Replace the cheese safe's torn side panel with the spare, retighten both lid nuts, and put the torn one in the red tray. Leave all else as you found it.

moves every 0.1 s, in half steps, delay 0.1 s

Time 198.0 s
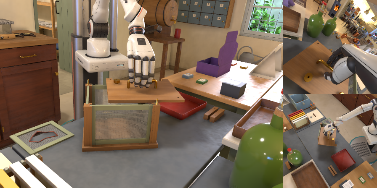C522 R509581486500600500528500404034t521539677i530595678m506594678r482595673l461598655e453471599

hold
Rt500506500i500496500m500495500r500495500l500495500
hold
Rt500506500i500496500m500495500r500495500l500495500
Rt500505500i500496500m500495500r500495500l500494500
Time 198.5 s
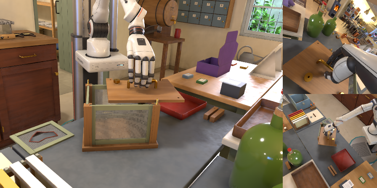C522 R509581486500600500528500404027t521543677i530592678m506591678r482591673l461595655e453471599

Rt500504500i500496500m500495500r500495500l500494500
Rt500504500i500496500m500495500r500495500l500494500
Rt500504500i500496500m500495500r500495500l500494500
Rt500504500i500496500m500495500r500495500l500494500
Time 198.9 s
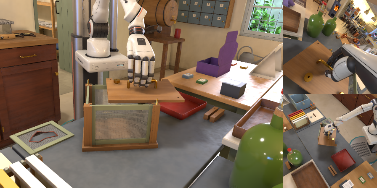C522 R509581486500600500528500404016t521548677i530587678m506585678r482585673l461588655e453471599

Rt500505500i500496500m500495500r500495500l500494500
Rt500505500i500496500m500495500r500495500l500494500
Rt500505500i500496500m500495500r500495500l500495500
Rt500505500i500496500m500495500r500495500
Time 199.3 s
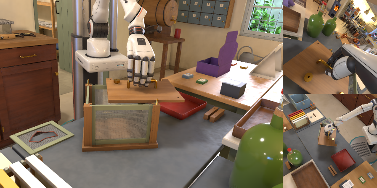C522 R509581486500600500528500404005t521554677i530582678m506578678r482579673l461580655e453471599

Rt500500499i500495500
Rt500499499i500495500r500500499
Rt500503499i500499500r500498499l500499500
Rt501511498i500498499m500498499l500497500
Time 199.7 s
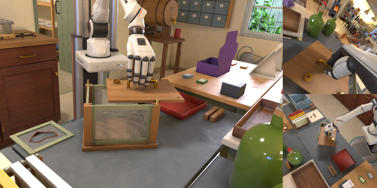C522 R509581486500600500528500404000t521554677i530577678m506574678r482576673l461577655e453471599

Rt501518495i499494497m500496498
Rt502521493i499491496m501495497r501497499
R500492500t502519493r501496498
R500486500i499490497m501495498
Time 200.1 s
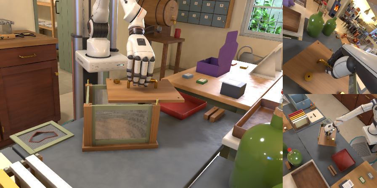C522 R509581486500600500528500404000t521558676i530577678m506573678r482576673l460574655e453471599

R500470500t501517494m500495498
R498452500i499489496
R498448502r500498499
R498452502
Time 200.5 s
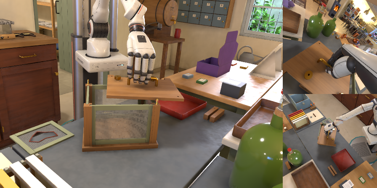C522 R509576486500600500528500404000t522559676i529578678m506572677r482575672l461574655e452471600

R500466500
R500480500
hold
hold
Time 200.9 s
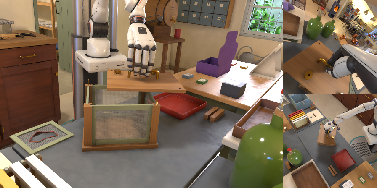C522 R509570486500600500528500404000t522559676i529578678m506572677r482575672l461574655e451470602

hold
hold
hold
R496494500
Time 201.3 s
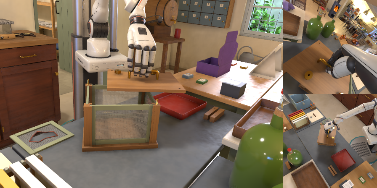C522 R509570486500600500528500404000t522559676i529578678m506572677r482575672l461574655e451470602

hold
hold
hold
R488494497500498500500
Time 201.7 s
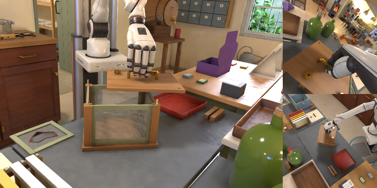C522 R509570486500600500528500404000t522559676i529578678m506572677r482575672l461574655e451470602

R477494491500496500500t500516494
R459494479502496500500
R446494473504494498500
R438496468
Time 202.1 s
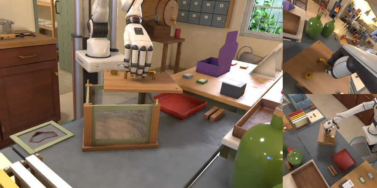C522 R504570483500600501530501405000t522559676i529578678m506572678r482575672l461574655e450470601

R438498468502496498500
R442502472
R447504475
R463502482
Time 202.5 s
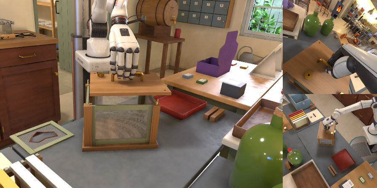C522 R491572477501600504533503406000t522559676i529578678m506572678r482575672l461574655e446471596

R475498488
R488496495
hold
hold
